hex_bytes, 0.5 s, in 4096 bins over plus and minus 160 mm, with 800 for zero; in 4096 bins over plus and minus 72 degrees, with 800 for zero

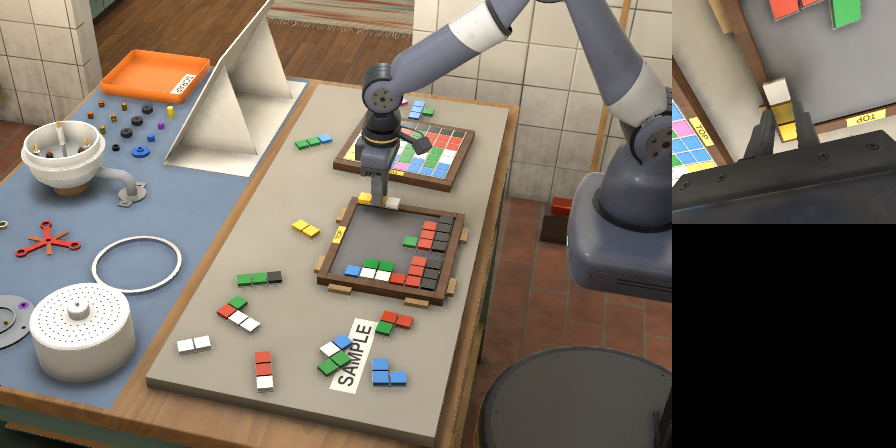R 82 961 1353, 1 100 0, -28 0 -96, 25. Base. Camera 1035, 0 61 80, 100 0 0

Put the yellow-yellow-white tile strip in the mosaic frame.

7EB8498317FE8047E8CE4800800800
